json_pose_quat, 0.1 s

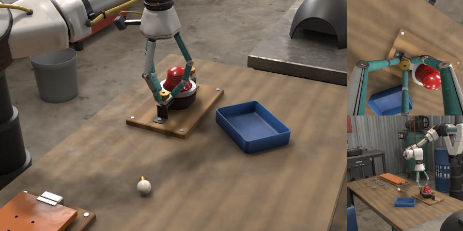R 493 43 79, 0 7 -100, 10 99 7, 31, tips 0 -22 200, 19 11 199, -19 11 199. Camera 892 -820 577, -34 79 -51, 92 39 -1
{"arm": {"position": [0.493, 0.043, 0.079], "rotation": [0.001, -0.049, -0.998, -0.033], "gripper": 0.031, "thumb": [0.000, -0.022, 0.200], "index": [0.019, 0.011, 0.199], "middle": [-0.019, 0.011, 0.199]}}

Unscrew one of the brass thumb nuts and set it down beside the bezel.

{"arm": {"position": [0.493, 0.043, 0.078], "rotation": [0.001, -0.057, -0.998, -0.033], "index": [0.019, 0.012, 0.200]}}
